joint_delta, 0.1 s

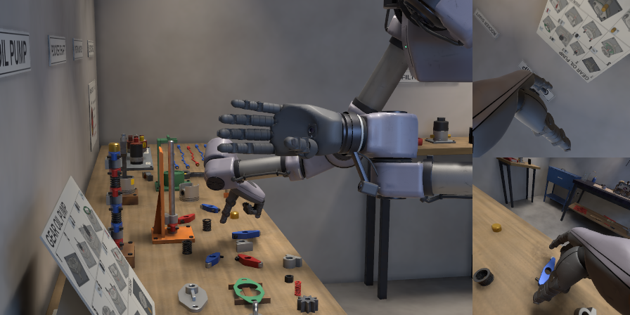R joints 22 4 58 -31 -99 148, 469 -430 56, 22 -24 -94, -80 -60 -4, 63, tips 15 -7 125, 25 99 126, 5 44 74, -11 40 66, -27 38 60. L joints -50 15 138 -90 -35 3, 294 366 373, 49 86 12, -87 49 6, 96, tips 15 12 123, 26 -105 124, 5 -106 125, -16 -106 122, -40 -102 103. Torso joints 589. Base. Camera 135 1292 504, 20 -97 -16, -98 -20 0

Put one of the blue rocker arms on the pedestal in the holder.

R502503492520469559499t500501500i500500500m500500500r500500500l500500499 B500500500
